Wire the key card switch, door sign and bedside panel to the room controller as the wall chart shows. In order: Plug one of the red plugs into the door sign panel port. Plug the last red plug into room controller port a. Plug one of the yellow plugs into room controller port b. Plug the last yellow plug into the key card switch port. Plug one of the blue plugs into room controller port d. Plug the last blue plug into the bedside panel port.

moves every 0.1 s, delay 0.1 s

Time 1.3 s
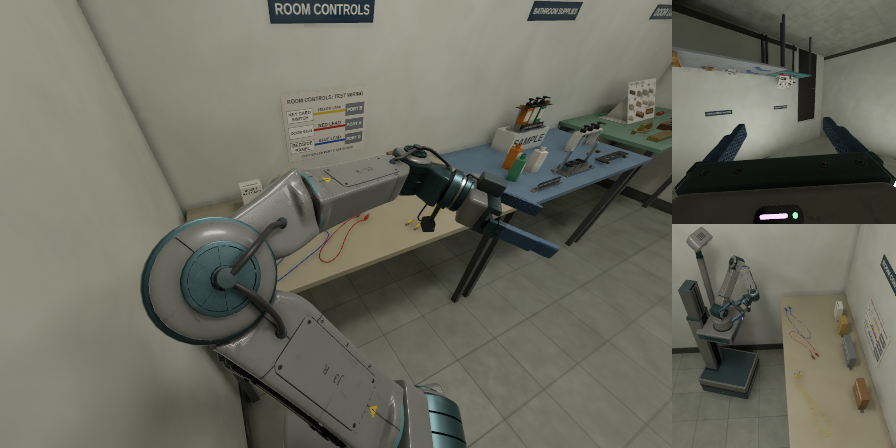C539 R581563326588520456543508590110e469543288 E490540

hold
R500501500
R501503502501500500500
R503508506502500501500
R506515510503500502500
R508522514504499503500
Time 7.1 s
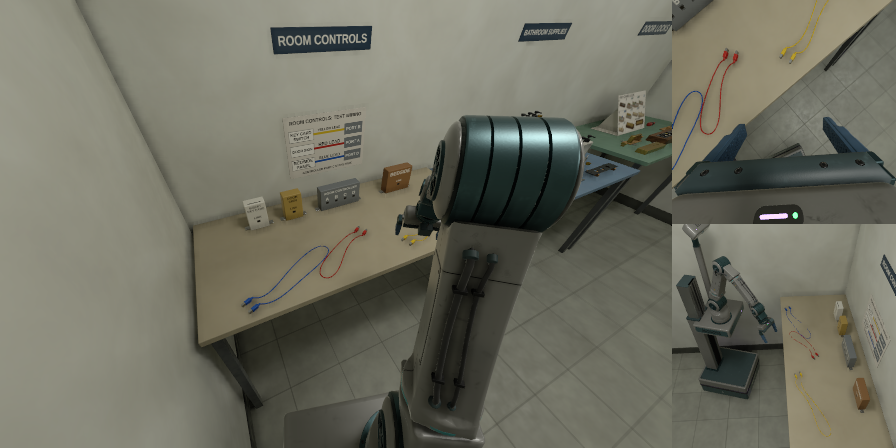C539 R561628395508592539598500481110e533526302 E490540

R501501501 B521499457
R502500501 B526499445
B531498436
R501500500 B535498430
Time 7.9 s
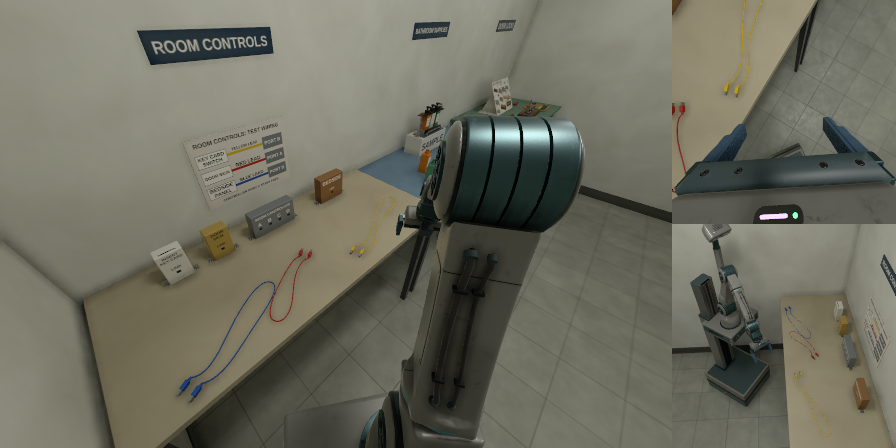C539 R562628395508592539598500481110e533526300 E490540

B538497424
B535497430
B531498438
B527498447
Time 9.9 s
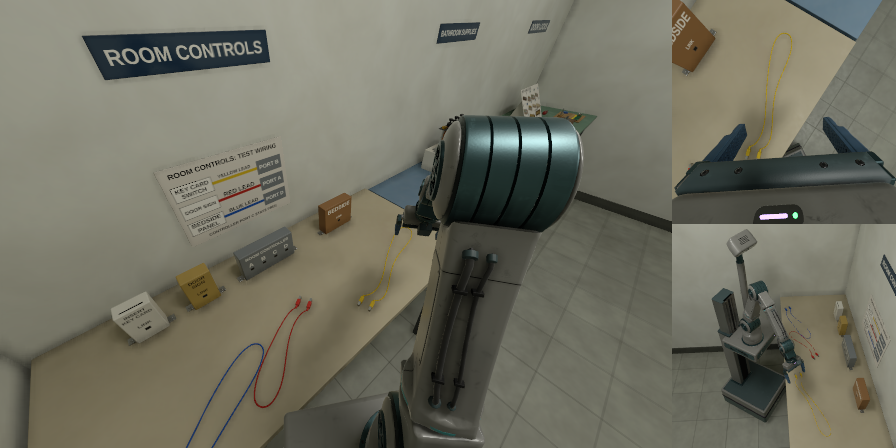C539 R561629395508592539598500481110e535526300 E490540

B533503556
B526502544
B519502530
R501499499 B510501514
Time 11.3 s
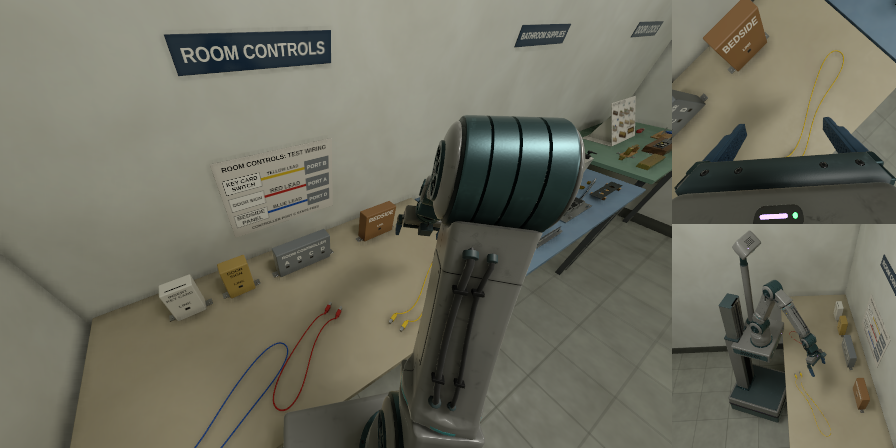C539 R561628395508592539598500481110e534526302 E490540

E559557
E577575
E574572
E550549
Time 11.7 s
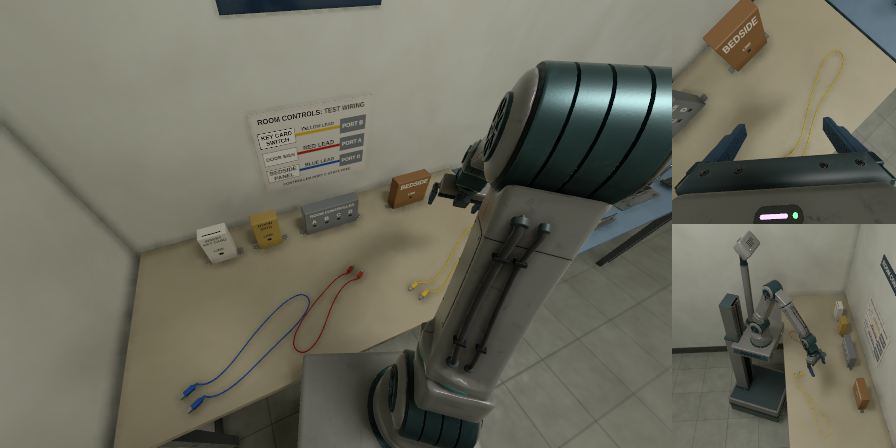C550 R590625383515592537593500463110e546523297 E501550

hold
hold
hold
hold
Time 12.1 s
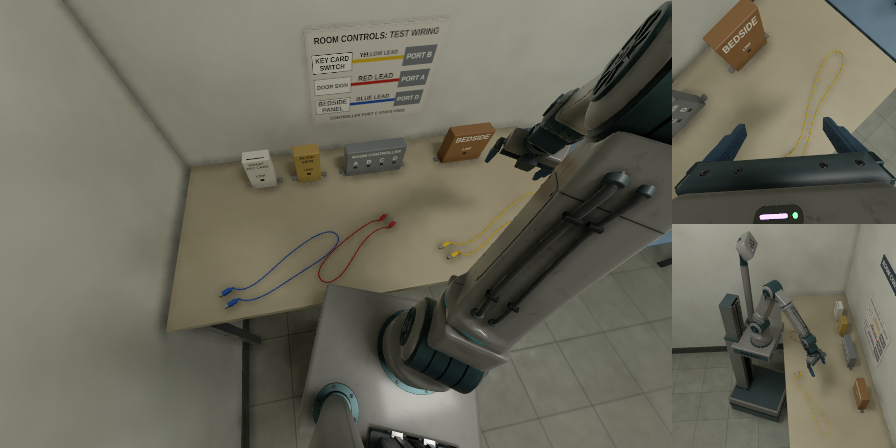C559 R614623368521592534585500448110e556520290 E511560

hold
hold
R489499501500501500460
R476498502500502500460
R459498504500504500460
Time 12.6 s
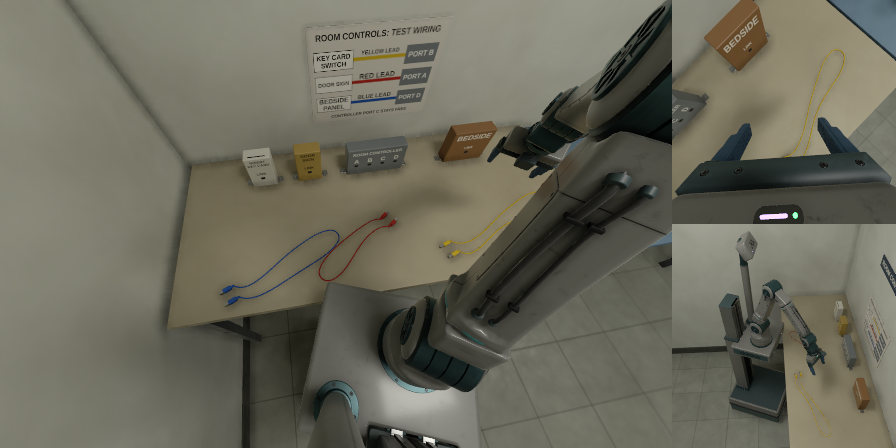C559 R611622368521592534585500447080e555520290 E511560

R447500504500505499460
R440505505501505499460
R438510505500505499483
R441518504497506496500
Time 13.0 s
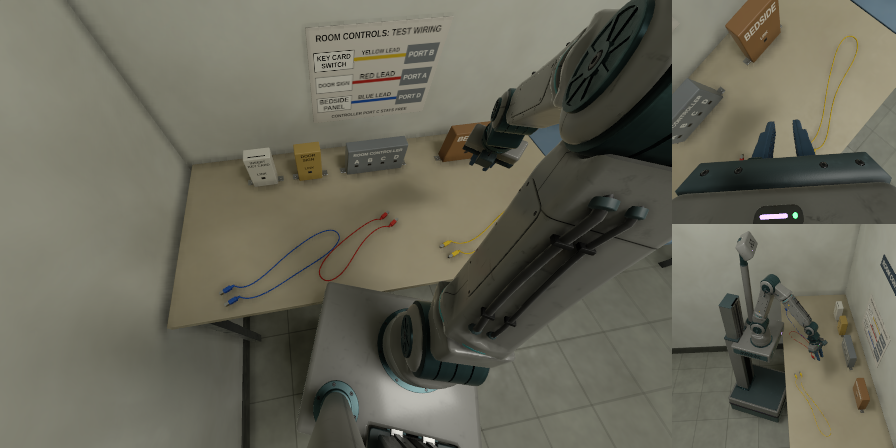C559 R590623370525591533581499441017e547518286 E511560

R445525504494506492500
R450535504493506490500
R455542503493505490500
R461548502493505491500
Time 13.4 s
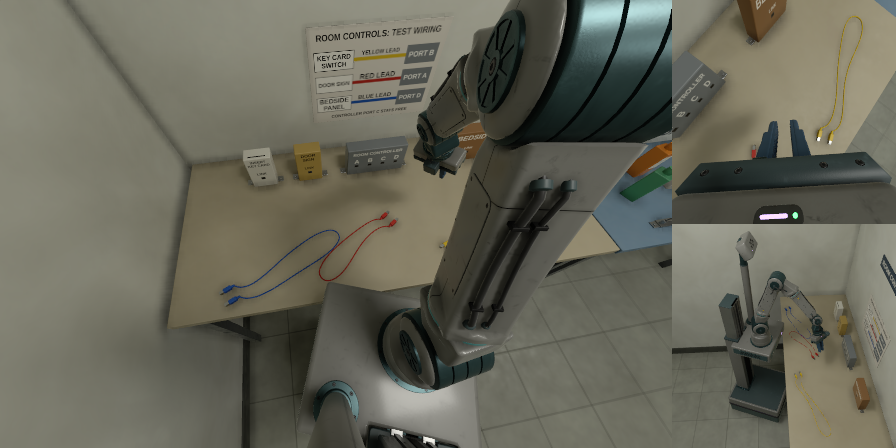C559 R567635371537590523575485436017e536520294 E511560

R464550501493504491500
R466552501492504491500
R465551502492503492500
R465547502493503492500
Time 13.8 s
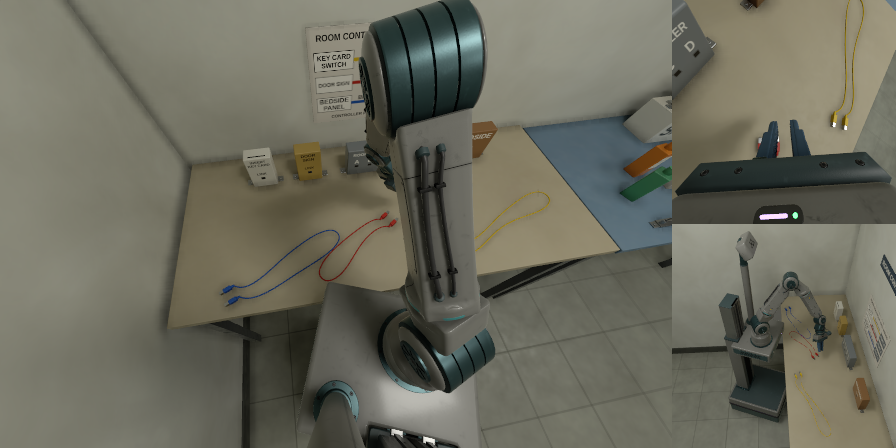C559 R552657372550586510568468434017e517533313 E511560

R465541501493502493500
R470531501496502496500
R478521501
R490510501
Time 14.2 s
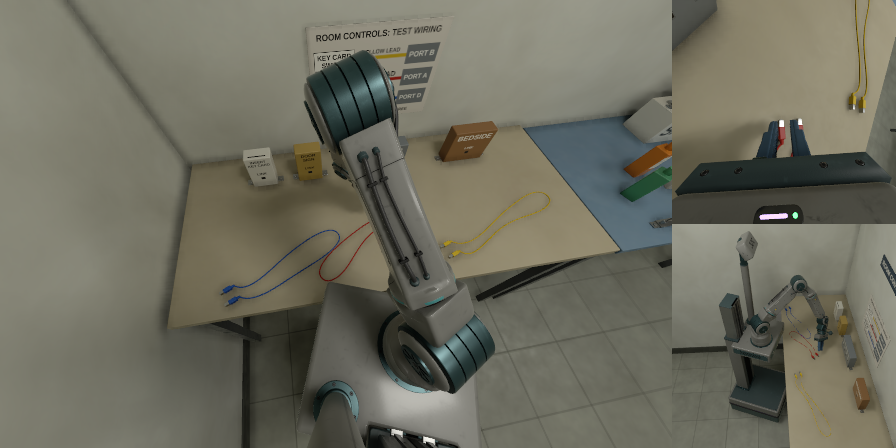C559 R539672372557582502563457435017e503549324 E511560

R496503500
R500500500500500500500
hold
hold
R501504498
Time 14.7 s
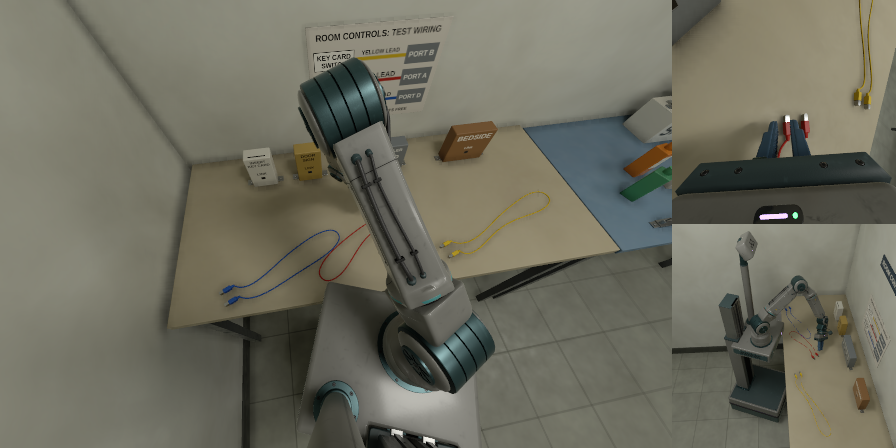C559 R537674373557582502563458435017e500551325 E511560

R502509495
R503511494499501500500
R503511494
R503512494
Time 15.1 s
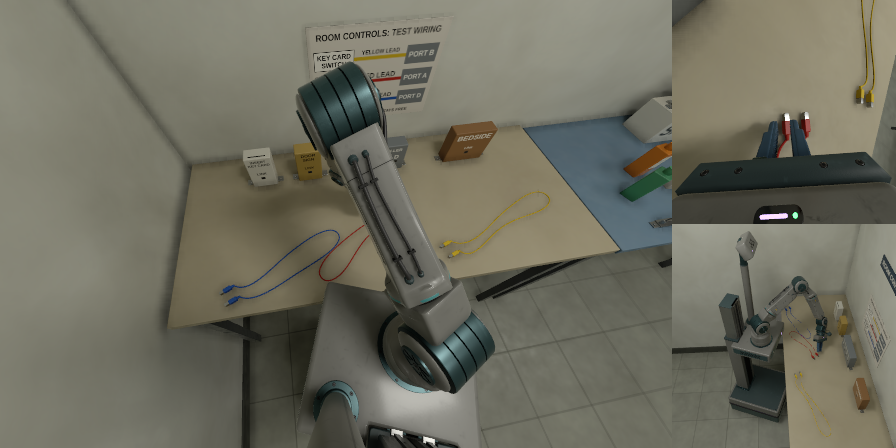C559 R538677371557582501562457435017e499553326 E511560

R502512494
R501511496
R501511498
R502506499
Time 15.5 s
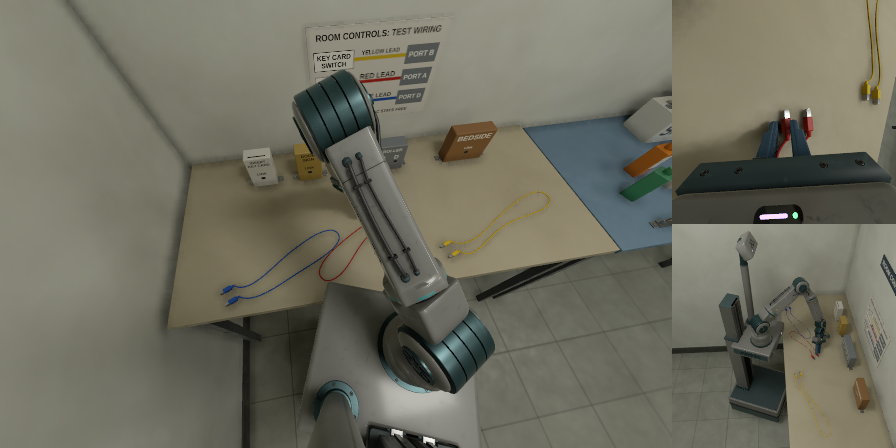C559 R538682369557582501562457435017e498556328 E511560

R503505497
R504505496
R505505495
R504506496
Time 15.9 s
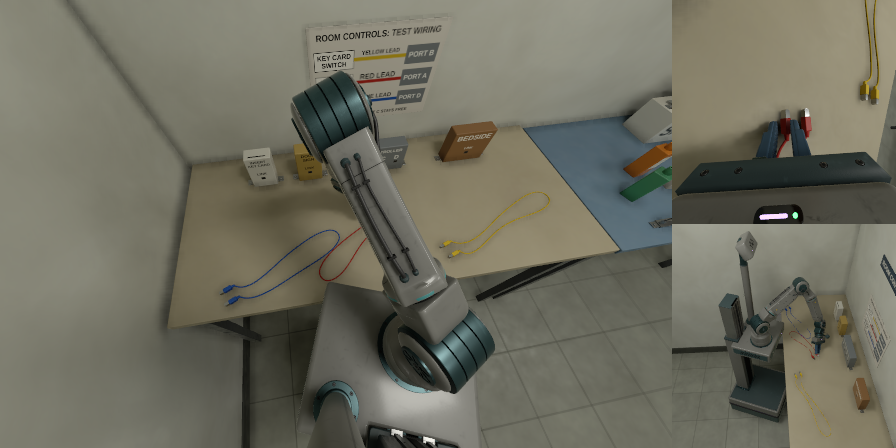C559 R539682368558581501562456435018e497556328 E511560

R502505498501500501495
R502504498501500501494
hold
hold
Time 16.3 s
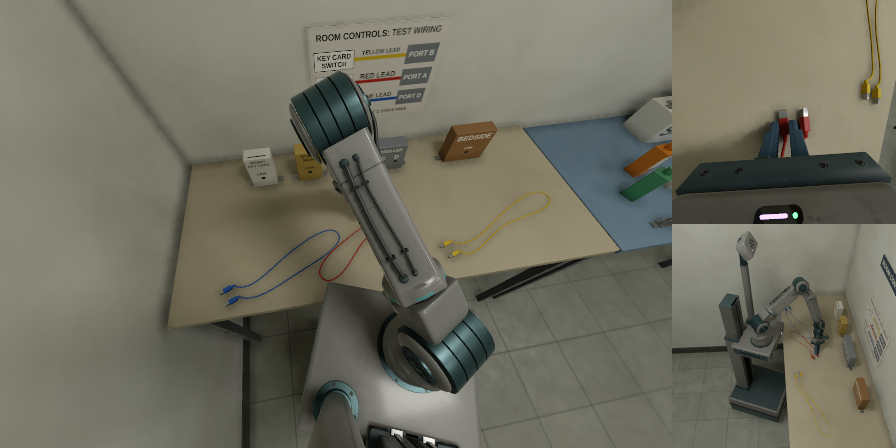C559 R540683367557582502562458434013e497556328 E511560

R502504498500500501500
R503503498505500506508
R503502497510500511500
R504501497513501513500
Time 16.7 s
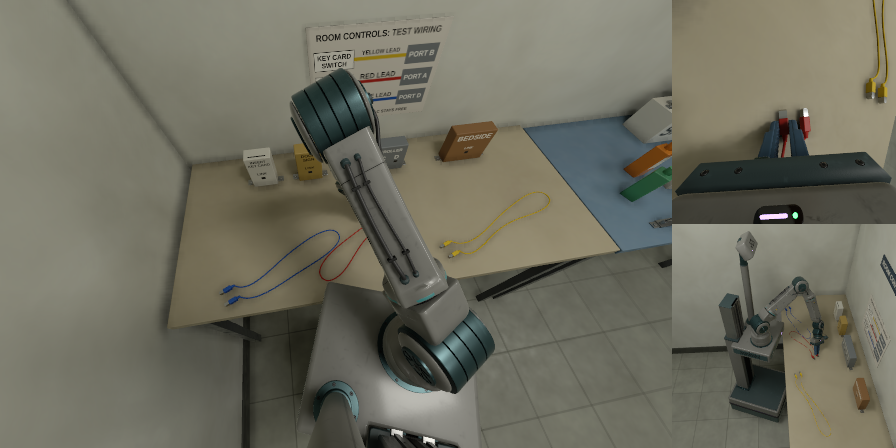C559 R540683367552585506565465432014e497555327 E511560

R503501497514501513500
R502502498515500514500
R501502499514500513500
R501504499509500508500
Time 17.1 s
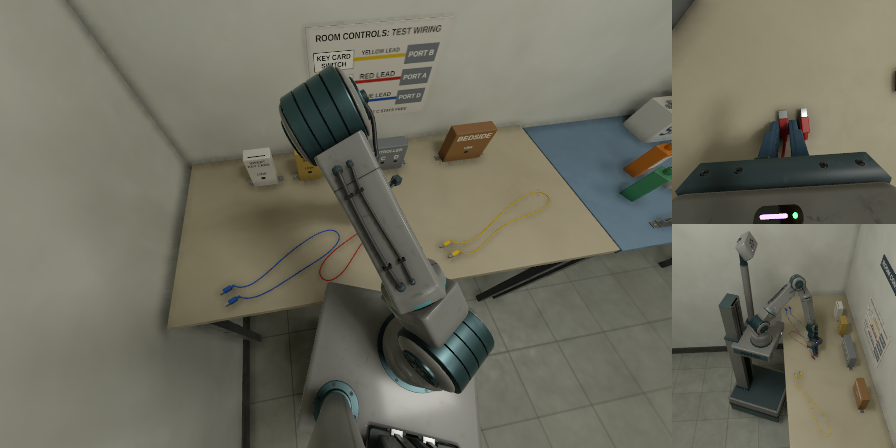C559 R541684366535591524568493427013e495552323 E511560

R501505500
R500506500
hold
R500506500
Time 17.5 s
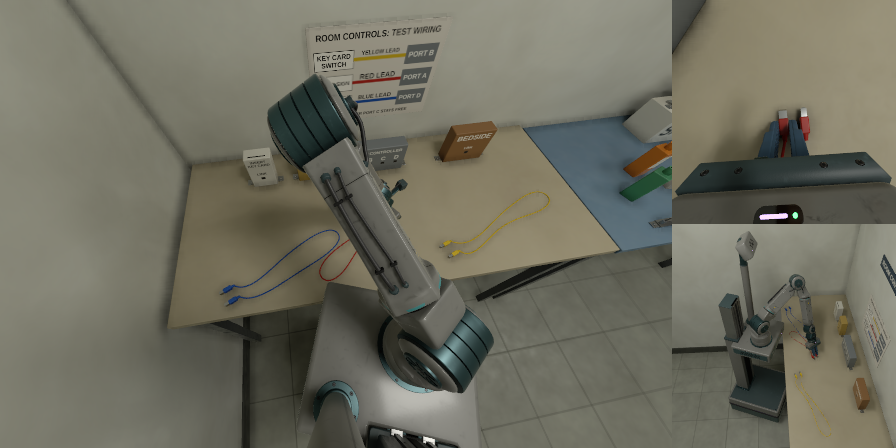C559 R541684366531590529568500427014e491554321 E511560

R501505500499500500490
hold
hold
hold
hold
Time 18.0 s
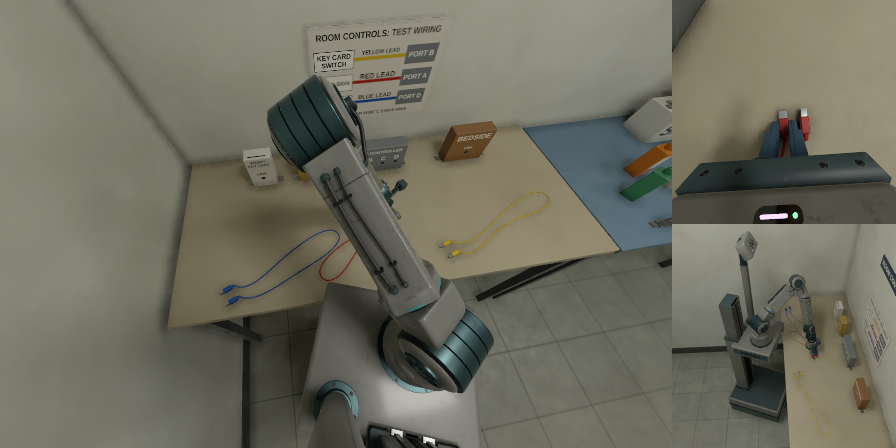C559 R541684366531590529568500427013e491554322 E511560

hold
R500495500
R500484500
R497472501500499500500
R492466502500497500500
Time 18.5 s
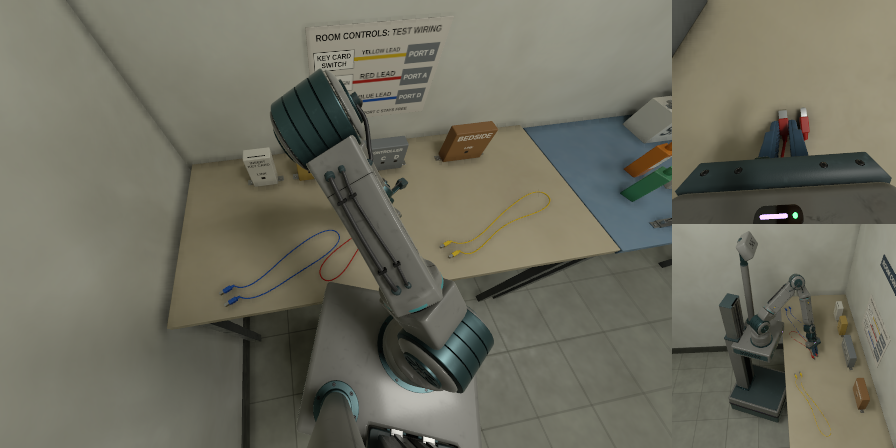C559 R541682366531591529568500427013e494551320 E511560

R478467507499493501500
R464472512499488501500
R454482515499481501500
R448491517499476501500
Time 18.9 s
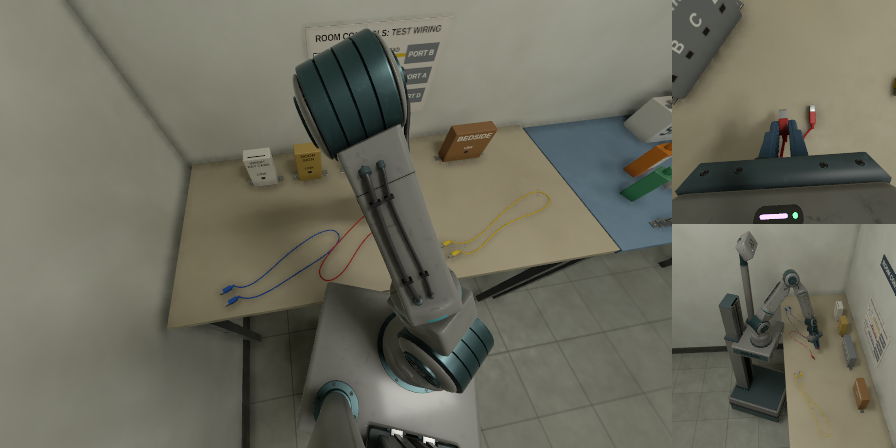C559 R533668368527591531575500434013e502538311 E511560

R445498518499474500500
R444500518499473500500
R442502517500473501500
R442503518501474501500
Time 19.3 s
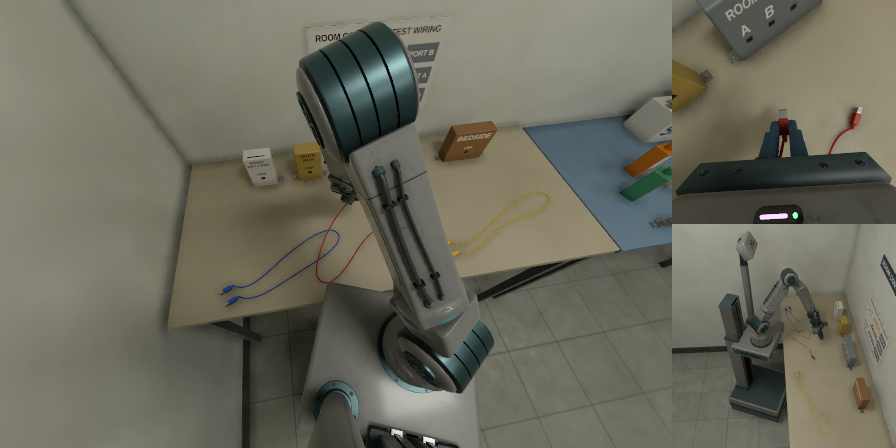C559 R510666376515592537594499466013e503536309 E511560

R442505521502475501500e498511514
R444508524502476500500e500515520
R456512530501481500500e503520528
R469516534501486501500e506524532
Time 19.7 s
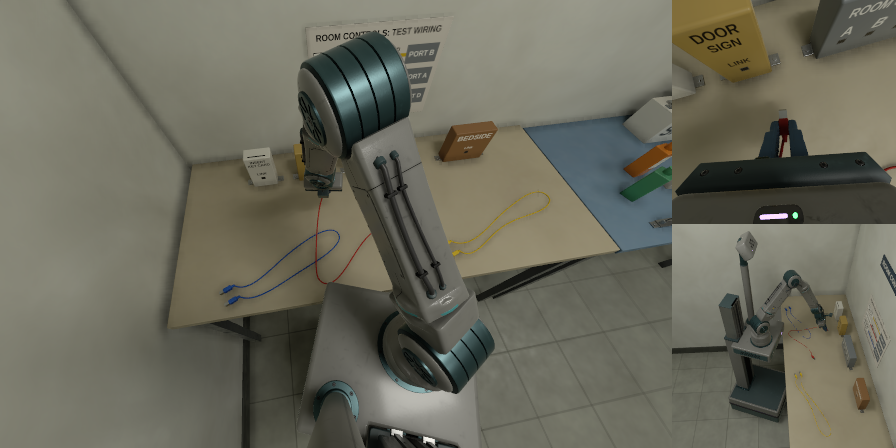C559 R486668384500591542600500502013e503541315 E511560

R483516530501492501500e507521528
R494512522500496501500e506516520
R499505511e503508510
R500502504e501503503
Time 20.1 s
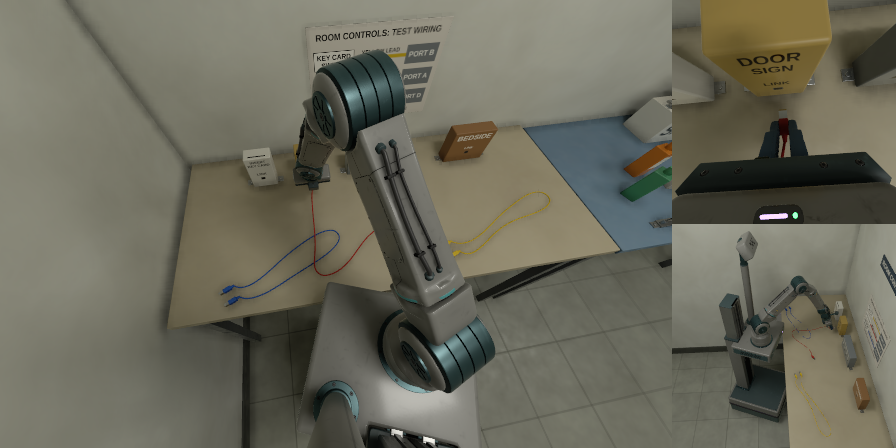C559 R477674396493591542599500515013e505549326 E511560

Re499500500
hold
R500500500
R498500504
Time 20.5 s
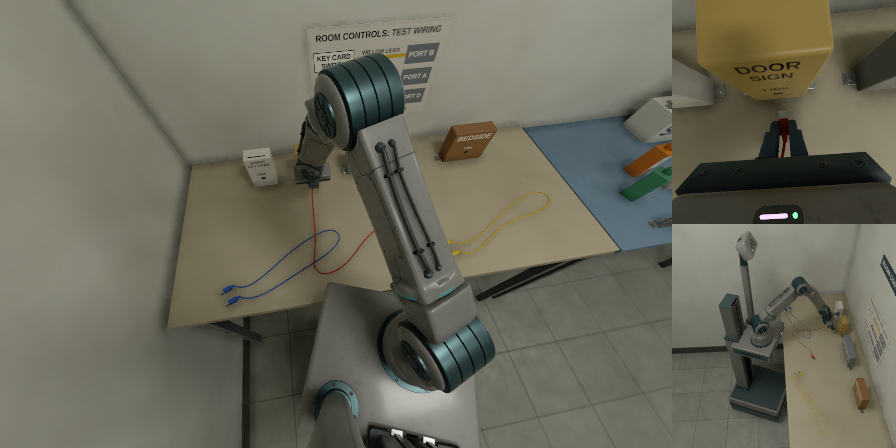C559 R477675397493591541599501516013e505550327 E511560

R496500508
R496500511501500500500
R496500511
R497500508
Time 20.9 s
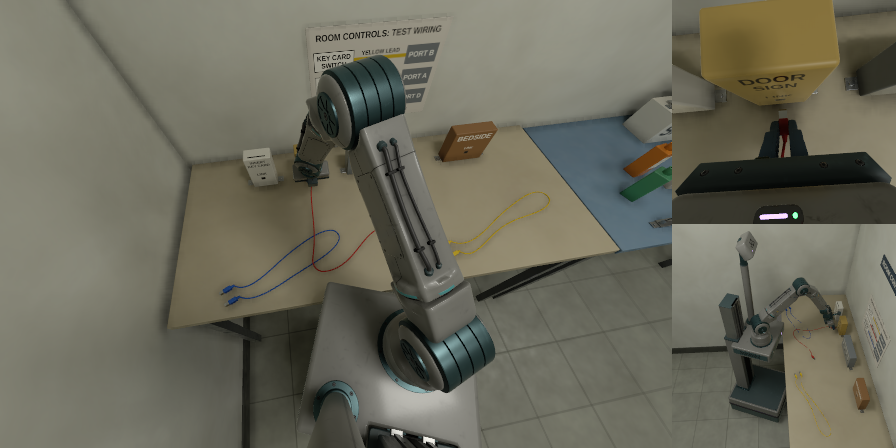C559 R476675400493591542599501516013e506551329 E511560

R498500507
R500500506
R500500506e507504506
R499500506
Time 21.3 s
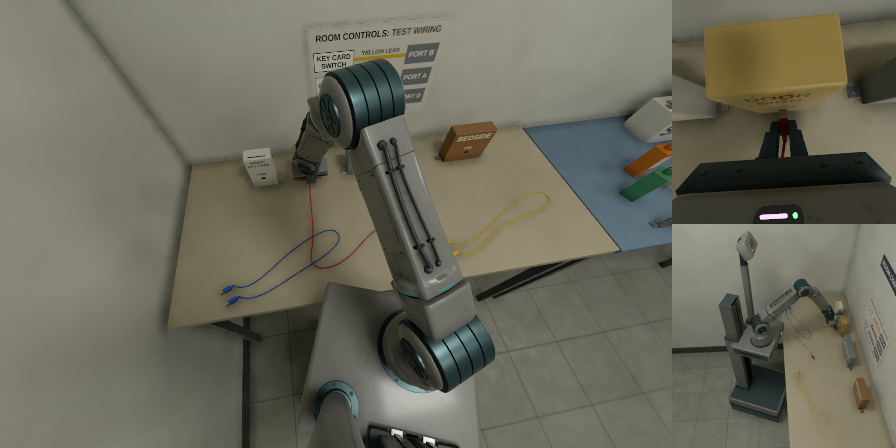C559 R475675404493590542599500516013e507553331 E511560

R499501506
hold
hold
R499501505
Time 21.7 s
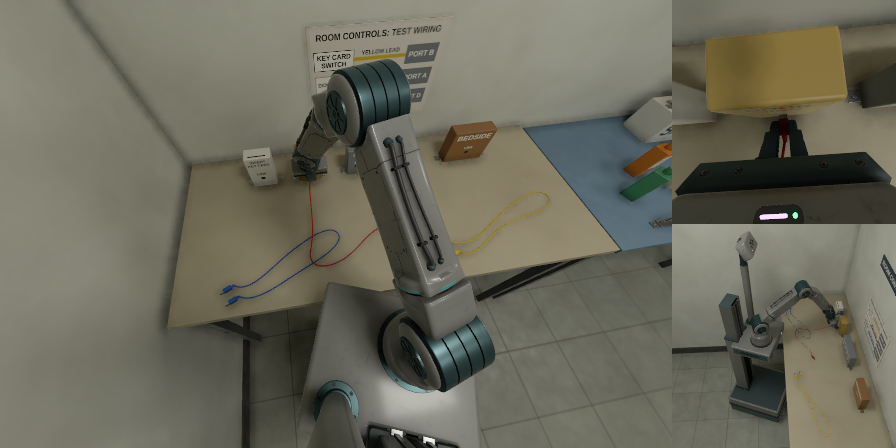C559 R475674405493590542599500516013e509554333 E511560

R499501508
R499501510501500500500
R499501510
R499501509502500500500
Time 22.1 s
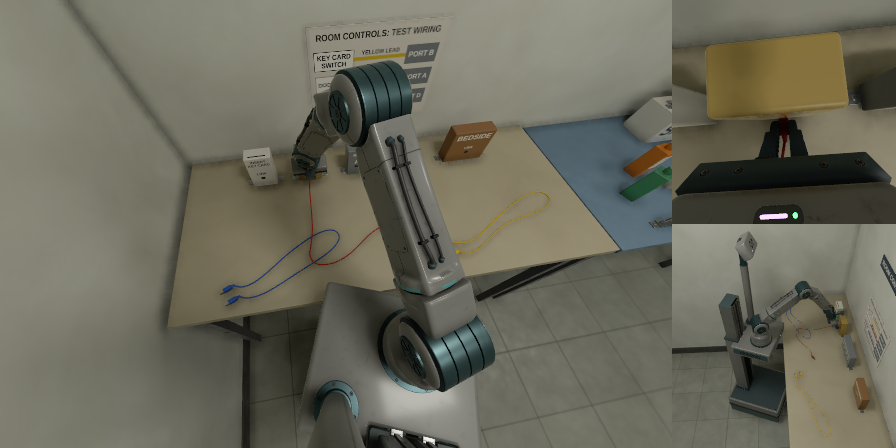C559 R474674407493590542599500516013e510555334 E511560

R498501510503500501500
R498502510504500501500
R498502510506500501500
hold
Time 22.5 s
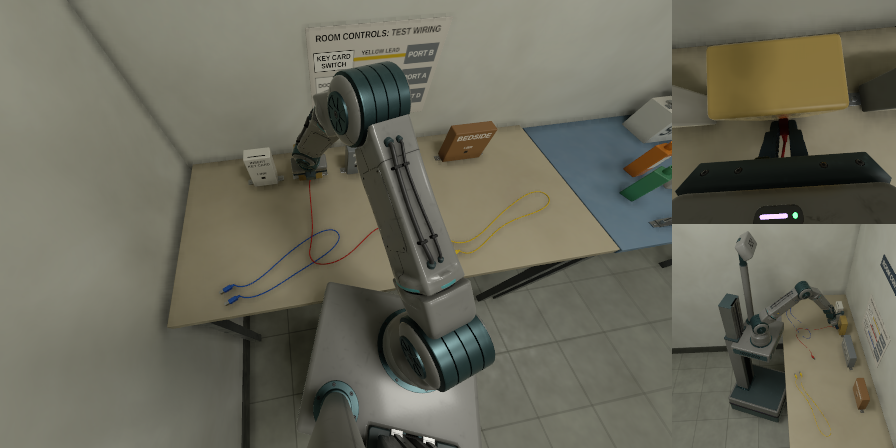C559 R474674407493590543599500516013e509555334 E511560

hold
hold
R498501511502501501500
R498501511501501501500
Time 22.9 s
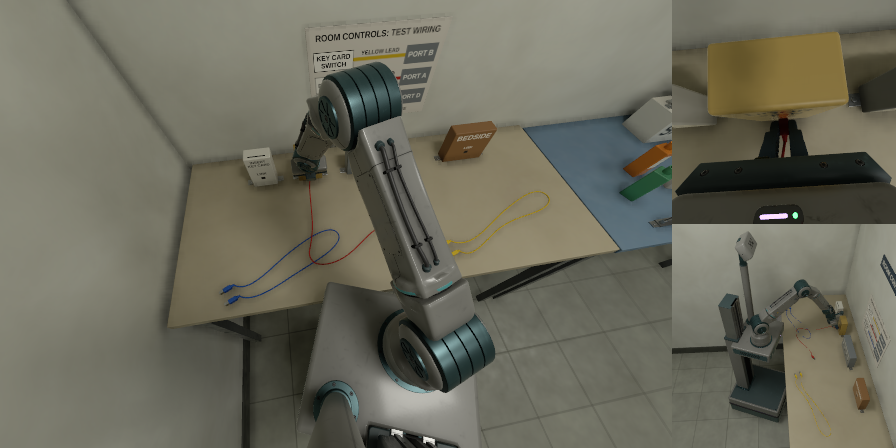C559 R474674407493589545599500516013e506555333 E511560

R498501511500500500500
R498501511500500500500
R498501511499500501500
R498501511499500501500
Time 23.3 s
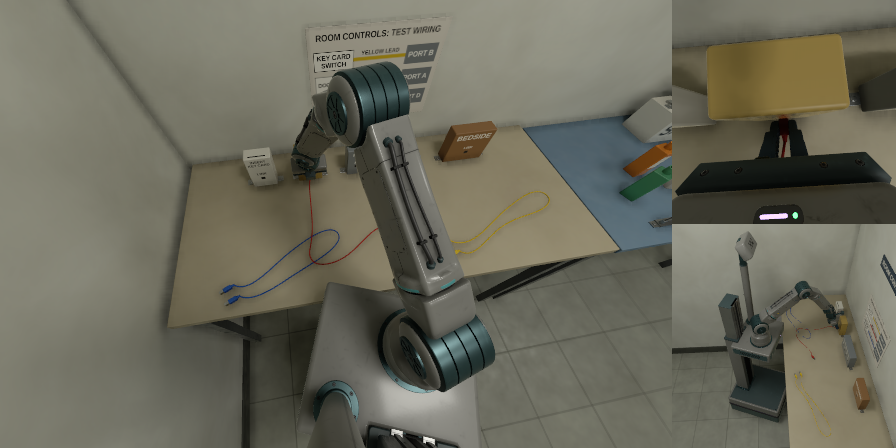C559 R474674407494590542599499516013e509555334 E511560

hold
hold
R498501511503501501500
R498501511505500501500
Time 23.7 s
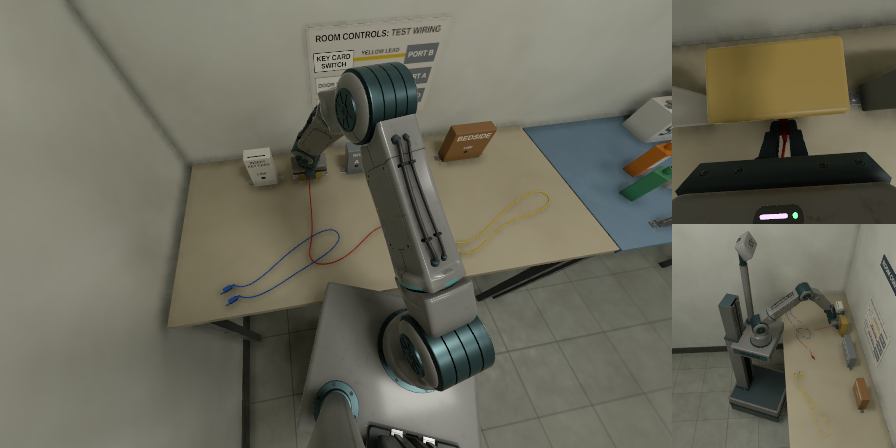C559 R474674407494591540599500516013e512556336 E511560

R498502511506500501500
R498502511507500502500
R499502512507500502500
R498502512507500501500
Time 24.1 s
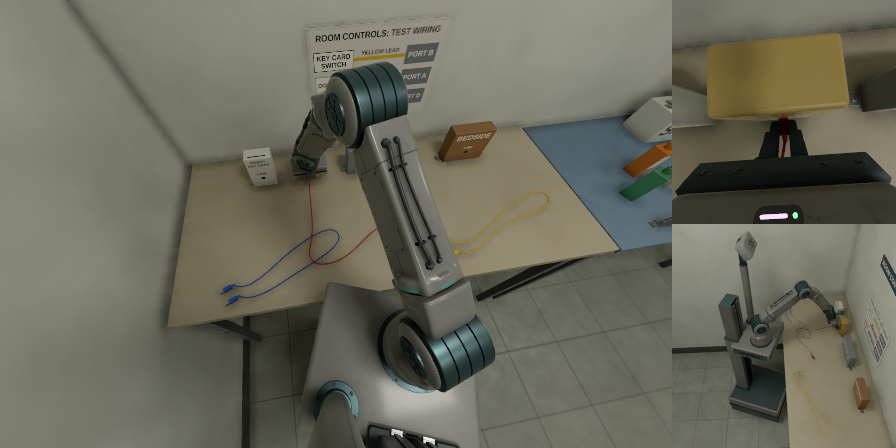C559 R474674407493589544599500516013e507555333 E511560

hold
hold
hold
R500501506499501501500
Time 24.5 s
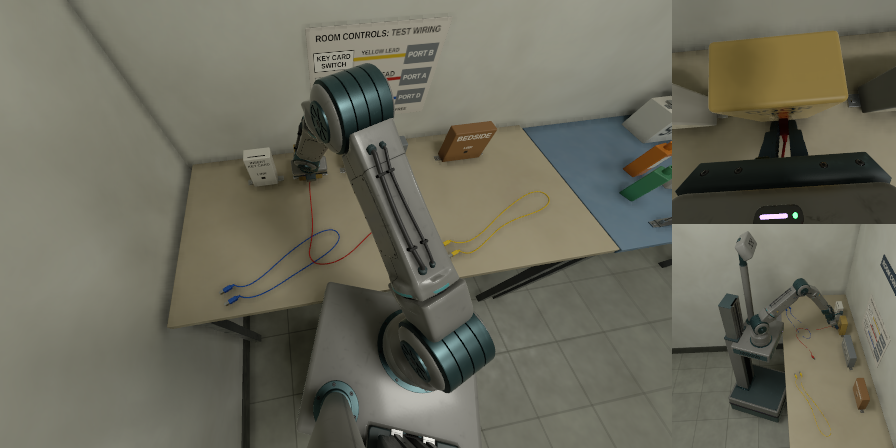C559 R474674407493588547599500516013e503554331 E511560

R500500502495501500510
R501499501496500500506
hold
R499499499
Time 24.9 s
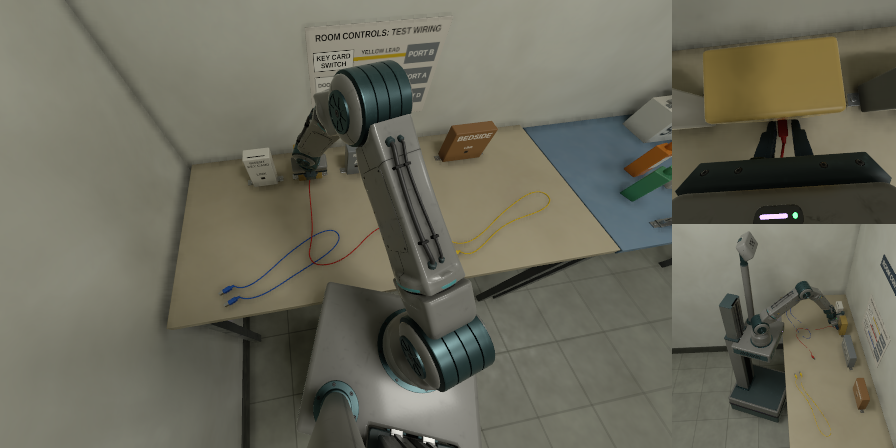C559 R474674407493591542599500515019e510555333 E511560

R499499499500500500500
hold
hold
R500501500
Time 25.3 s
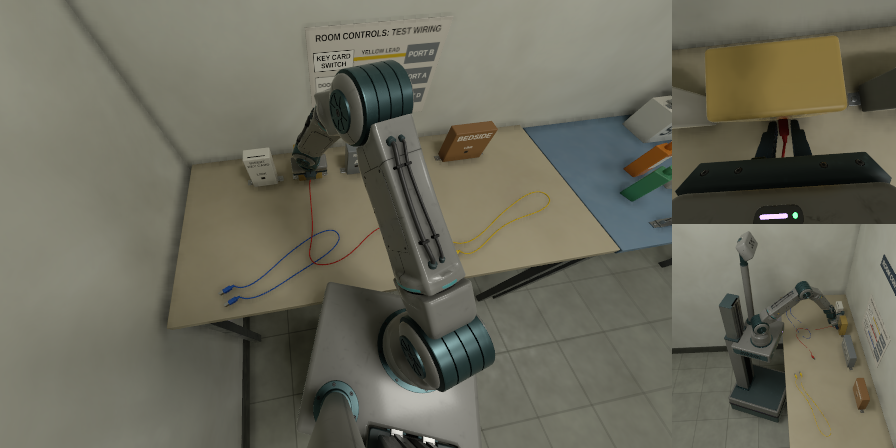C559 R474674407493591542599500515019e510554333 E511560

R500502500
R501502500
hold
hold
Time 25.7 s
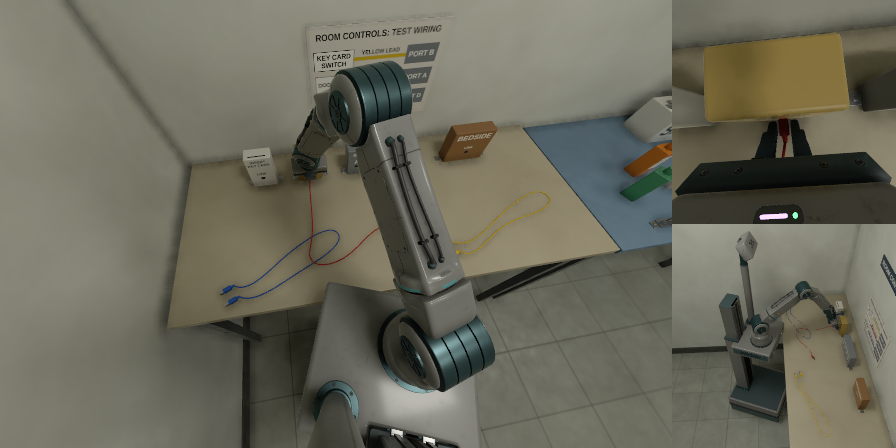C559 R475675407493590542599500516019e510555333 E511560

R500500500500500500481
hold
hold
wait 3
R500500502
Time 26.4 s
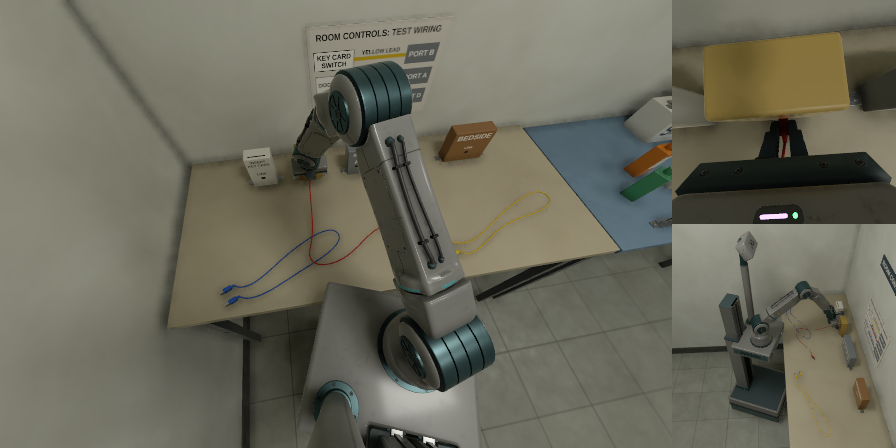C559 R475675407493590542599500516013e510555334 E511560

R500500504
R499501505501500500500
R499501507
R499501508502500500500
